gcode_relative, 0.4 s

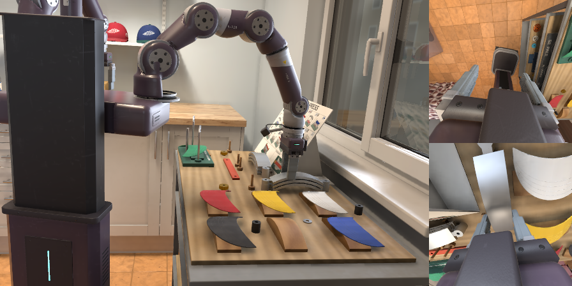R 224 -591 72, 0 0 -100, -97 -26 0, 50. L 393 130 290, 0 0 -100, 0 -100 0, 94. Base. Camera -1018 -489 455, 97 11 -24, 13 -99 6

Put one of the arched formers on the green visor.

T1 G91 G1 X5.9 Y6.9 Z51.4 A0.1 B0.0 C-1.9 S39.6
